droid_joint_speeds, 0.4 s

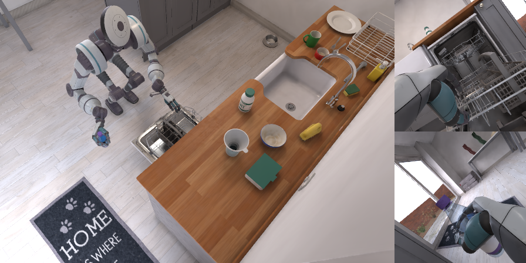R joints 15 14 19 140 -28 -49 129, 588 -476 378, 97 0 -25, 0 -100 -1, 6, tips 23 43 150, 31 75 151, 6 64 151. L joints 27 28 -25 129 -41 -42 59, 638 147 207, 62 0 -79, -79 0 -62, 56, tips 22 -18 153, 29 -94 155, 6 -94 154. Torso joints 81. Base. Camera 1587 -725 2147, -30 38 -87, 72 69 5

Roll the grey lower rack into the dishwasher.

[0.00, 0.00, 0.00, 0.00, 0.00, 0.00, 0.00, 1.00, 0.000, 0.000, 0.000, 0.000, 0.000, 0.000, 0.000, 0.000, 0.000, 0.06, -0.06, 0.00, -0.19, -0.06, 0.11, 0.06, 0.65, 0.001, -0.014, 0.000, 0.000, 0.016, 0.000, 0.000, 0.016, 0.000, 0.001, 0.000, 0.000, 0.000]
